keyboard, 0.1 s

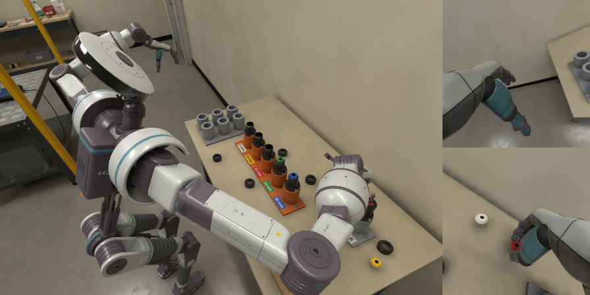R 492 887 636, 0 100 0, 93 0 37, 26, tips 22 34 153, 34 80 154, 9 80 154. L -395 586 1423, 0 100 0, -75 0 -66, 119, tips 22 14 152, 30 -130 154, 6 -130 154. Camera 916, -7 68 73, 99 10 0

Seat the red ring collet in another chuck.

R> x16 thumb 0 2 -1
